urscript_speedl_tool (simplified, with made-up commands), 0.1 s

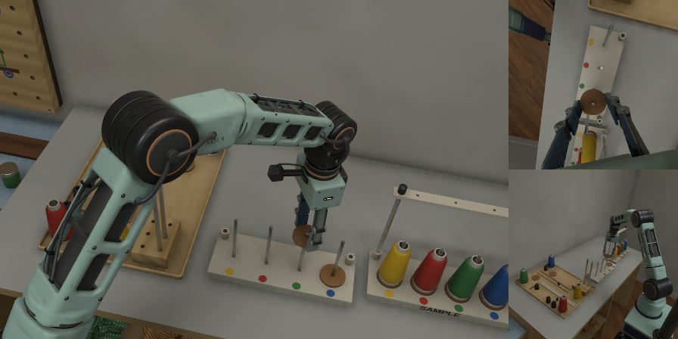R 162 861 666, 0 100 -1, -28 1 96, 53. Base. Camera 1028, 4 72 69, 100 -6 0

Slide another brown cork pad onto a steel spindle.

speedl(in_tool([0.000, 0.005, 0.108, 0.00, 0.00, 0.00]), a=5)
rq_move(165)
set_base([0.000, 0.000, 0.00])
